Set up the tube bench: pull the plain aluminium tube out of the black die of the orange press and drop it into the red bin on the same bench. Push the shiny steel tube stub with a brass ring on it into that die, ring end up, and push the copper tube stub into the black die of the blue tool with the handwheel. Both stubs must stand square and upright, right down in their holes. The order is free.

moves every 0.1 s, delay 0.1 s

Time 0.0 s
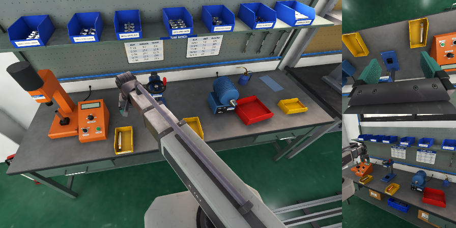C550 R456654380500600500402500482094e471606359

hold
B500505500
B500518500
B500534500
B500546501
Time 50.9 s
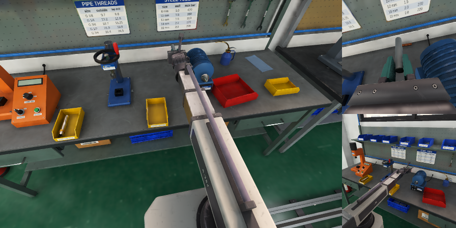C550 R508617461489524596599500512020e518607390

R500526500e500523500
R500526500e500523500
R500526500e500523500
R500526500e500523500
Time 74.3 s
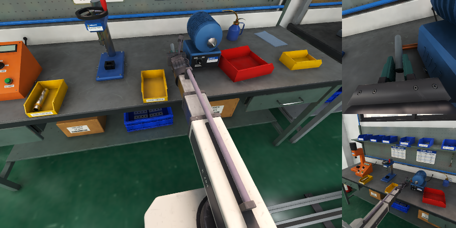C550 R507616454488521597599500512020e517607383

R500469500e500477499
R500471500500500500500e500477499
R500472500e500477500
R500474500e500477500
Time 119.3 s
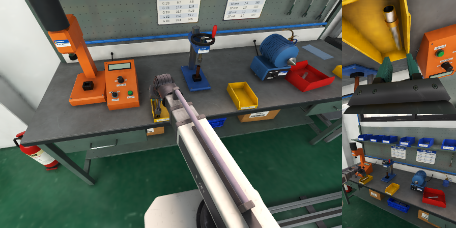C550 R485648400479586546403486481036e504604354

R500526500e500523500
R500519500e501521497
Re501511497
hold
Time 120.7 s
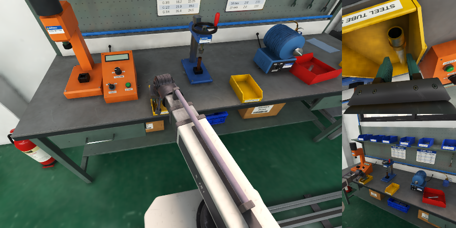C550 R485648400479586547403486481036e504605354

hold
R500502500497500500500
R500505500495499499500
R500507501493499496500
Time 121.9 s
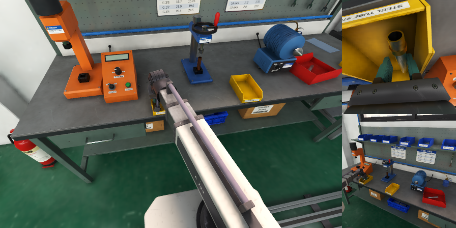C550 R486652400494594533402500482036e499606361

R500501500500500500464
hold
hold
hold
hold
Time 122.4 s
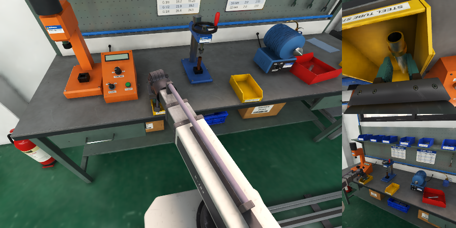C550 R486652400494594533402500482026e499606361

hold
hold
hold
R500497500
R500491500e500491501
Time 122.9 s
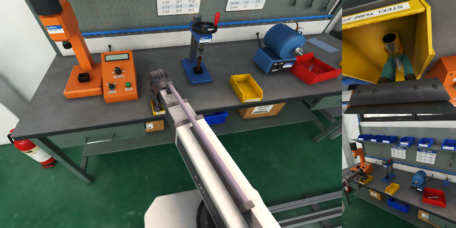C550 R486652400494594533402500482021e499606361

R500483500e501483501
R500478500e501479500
R500478500e500478500
R500484500e500484500
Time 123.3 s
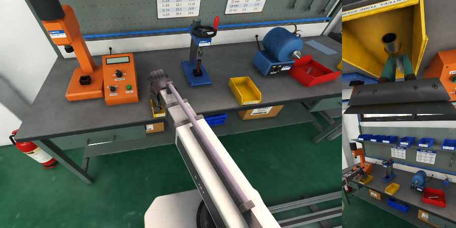C550 R486652400494594533402500482021e499606361

hold
R500499500
hold
hold
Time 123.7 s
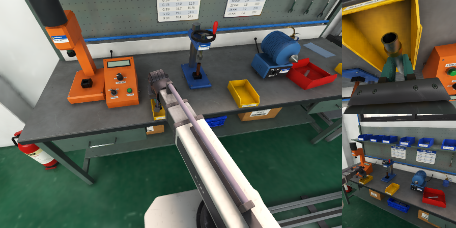C550 R486652400494594533402500482021e499606361

R502499499502496497500
R505497497504492494500
R507495496507489491500
R507494496510485488500
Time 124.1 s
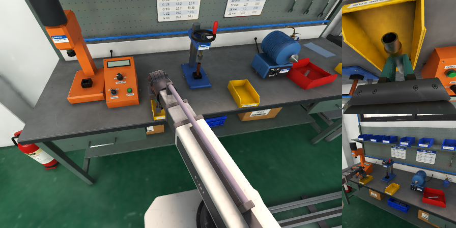C550 R487651400496593536403505476021e499606359

R505492496512481484500
R502489497513478482500
R497487498513476481500
R493486500513476480500
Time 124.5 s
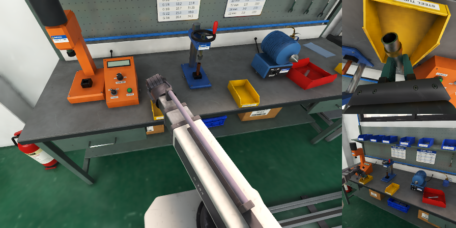C550 R489648398503586550416530455021e498606351

R488485502512476480500
R485484504512476480500
R480484505512475479500
R476483505512476479500
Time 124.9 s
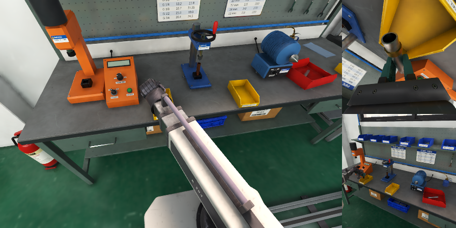C550 R485642399506574567448559439021e494606345

R472483506512477479500
R469483506511477479500
R466484507511477478500
R463484507512477478500
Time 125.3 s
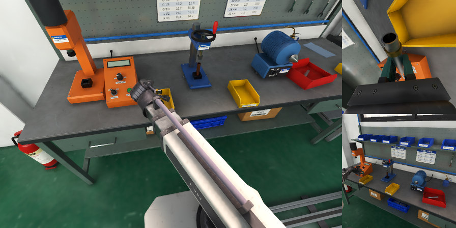C550 R472635402501559580497580441021e484606342

R459484508513477477500
R457484508512479477500
R455484508512480476500
R453484507513480476500
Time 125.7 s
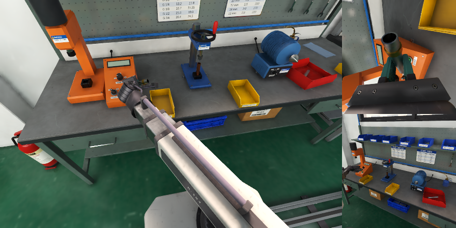C550 R457629405493547588536583458021e476606342

R450485508513480475500
R449486508513481475500
R448486509513482475500
R447486509514483474500
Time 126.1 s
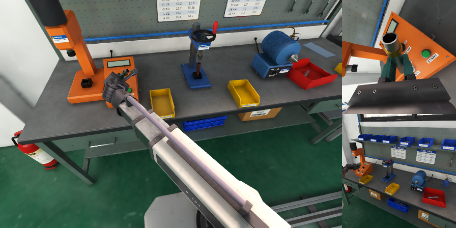C550 R434622408481534592576565492021e458606346

R446487510515485474500
R447488511514486474500
R452489511513488476500
R459490511512490479500
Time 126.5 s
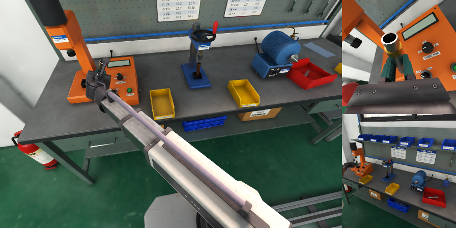C550 R414618412473525593592535517021e445606350

R466492509510493483500
R473494508508495486500
R482496506506497490500
R488497504504497494500
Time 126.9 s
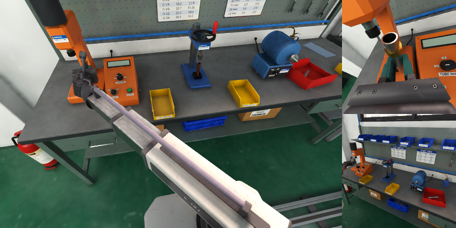C550 R399615416469519593595507531021e433606354

R494498502502498497500
hold
hold
hold
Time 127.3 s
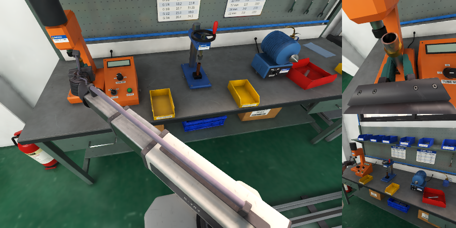C550 R396614417467517593594499534021e431606356

R500502500
R500509500e500509499
R500517499e500517499
R500524499e500522500
R500526500e500524500
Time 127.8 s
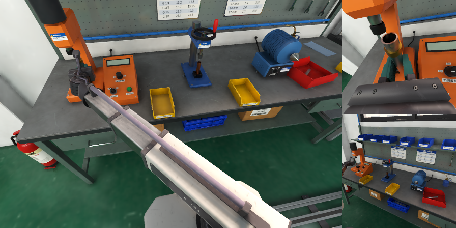C550 R396614417467517593594499533021e431606355

R500523500e500524500
R500516500e500517500
hold
hold
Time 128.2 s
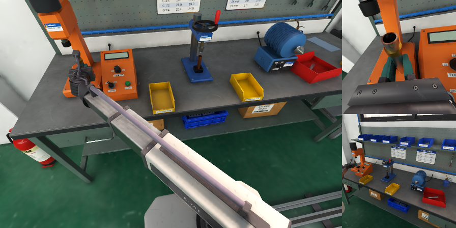C550 R396614417467517593594500533021e431606355

hold
hold
R491500507
R480501514499500500500
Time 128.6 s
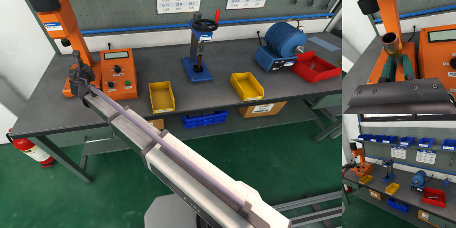C550 R395614417467517593594500533021e430606356

R472503517
R472502516499501499500
R477502515499500499500
R484503514498500500500
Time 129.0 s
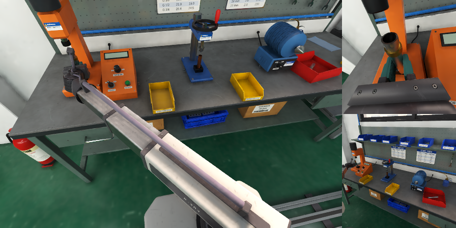C550 R386615423468519593594499533021e421606362

R492502511
R496501508499500500500
hold
hold
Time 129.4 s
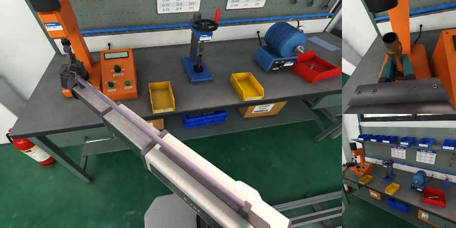C550 R381616428468521592594500533021e416606367

R500500500
hold
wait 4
R500501500499500500500
R499503501498500499500
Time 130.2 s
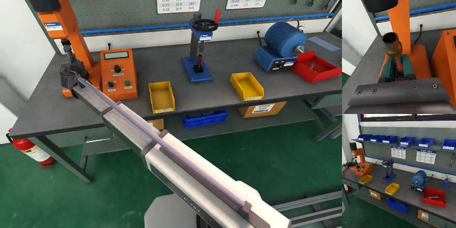C550 R381616428468521592594500533021e416606367

R498505502497500499500
R499506502496500499500
R500506501496500499500
R500506501496500498500
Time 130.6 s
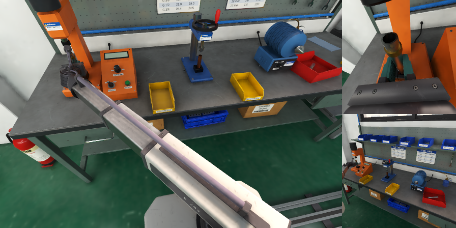C550 R381618429468525591594500533021e415606368

R499506502496500498500
R499506502496500499500
R499506502496500499500
R500506502496500499500
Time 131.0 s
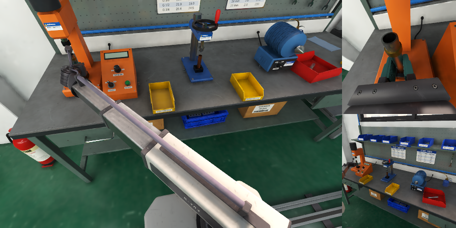C550 R380620430469530590594500533021e415606369

R500506502496500498500
R500505501497500499500
R499504501497500499500
R500503501
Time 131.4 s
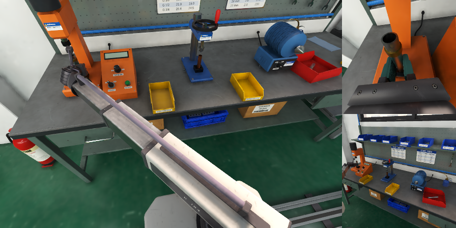C550 R380623430469535588594500533021e414606371

hold
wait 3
R500500500
R500502500
R500503500
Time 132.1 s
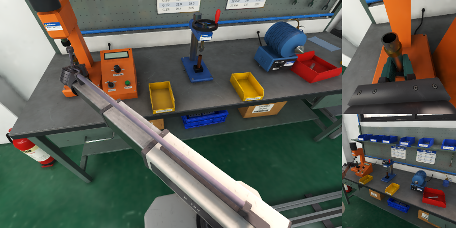C550 R380624431469537588594500533021e414606371

R500504500
R500503500
R500504500
R500500500e500499500
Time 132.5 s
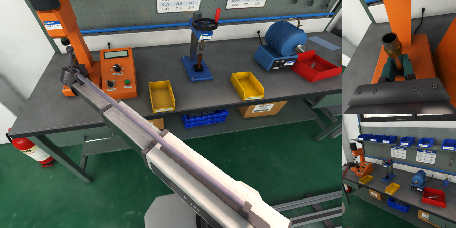C550 R380623431469537588594500533021e414606372

hold
hold
hold
hold
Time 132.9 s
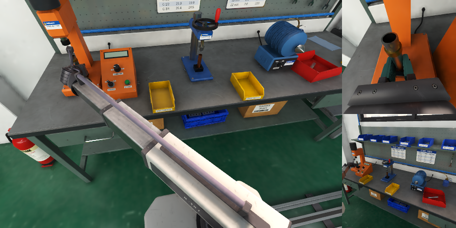C550 R380624431469537588594500533021e414606371

R500500500500500500519
hold
hold
hold
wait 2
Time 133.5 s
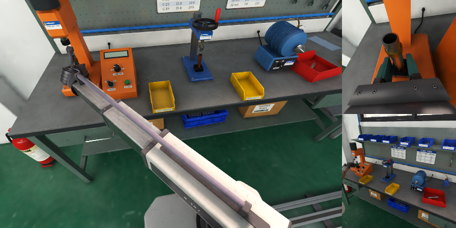C550 R380624431469537588594500533039e414606371

R500500498500500500540
R502500491500500500540
R504500483500500500540
R506499474500499501537
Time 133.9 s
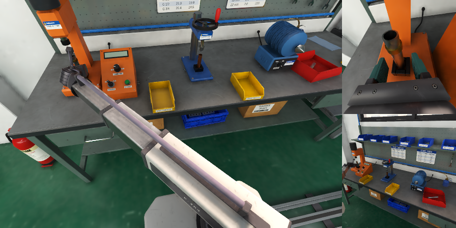C550 R381624428469537588594500533062e414606370

R506499467
R506498461501499502500
R509498459
R515500460500500500500
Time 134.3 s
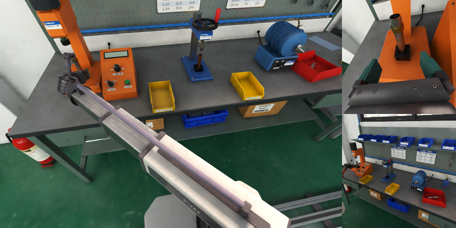C550 R383623414467535588594502534094e418606358

R520502464499501498500
R518502469499501498500
R514502475
R509501482
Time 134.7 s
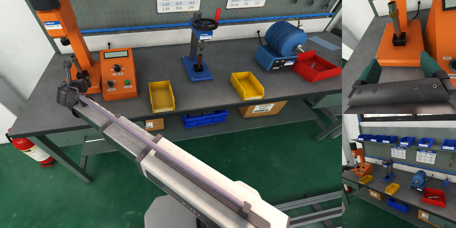C550 R391623400469536588594500533094e426606344

R504501488
R501500494
hold
hold
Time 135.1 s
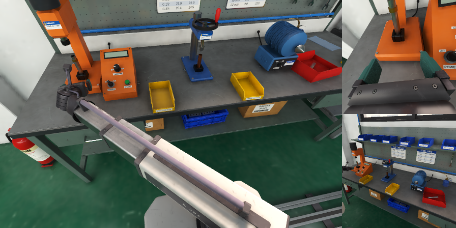C550 R393624395469537588594500533094e428606338

hold
hold
hold
hold
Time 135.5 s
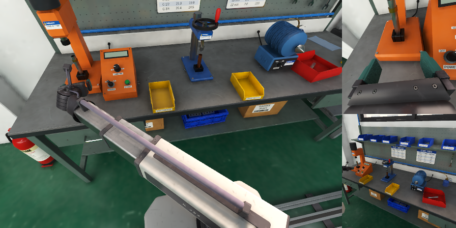C550 R392624395469537588594500533094e428606338

hold
hold
hold
hold
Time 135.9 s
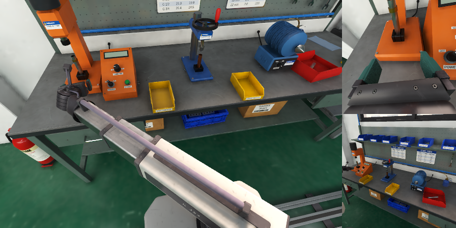C550 R392624395469537588594500533094e428606338

done
